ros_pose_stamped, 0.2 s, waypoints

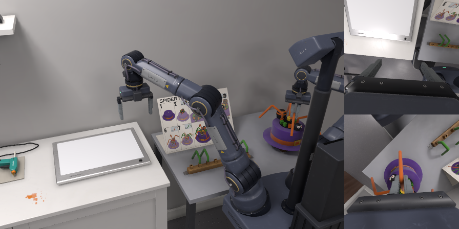R 342 -280 248, 0 0 -100, 61 80 0, 11. L 380 520 403, 0 0 -100, 0 -100 0, 110. Base. Camera -728 816 1048, 80 -33 -50, -38 -93 0
right_pose: {position: {x: 0.3422, y: -0.2796, z: 0.2478}, orientation: {x: -0.320, y: -0.947, z: 0.000, w: 0.000}}
right_gripper: {position: 0.0109}
left_pose: {position: {x: 0.3804, y: 0.5196, z: 0.4029}, orientation: {x: -1.000, y: 0.000, z: 0.001, w: 0.000}}
left_gripper: {position: 0.1100}
base: {forward: 0.0000, left: 0.0000, turn_left: 0.000}

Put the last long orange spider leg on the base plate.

right_pose: {position: {x: 0.3421, y: -0.2787, z: 0.2472}, orientation: {x: -0.320, y: -0.947, z: 0.000, w: 0.001}}
right_gripper: {position: 0.0000}
left_pose: {position: {x: 0.3803, y: 0.5195, z: 0.4030}, orientation: {x: -1.000, y: 0.000, z: 0.001, w: 0.000}}
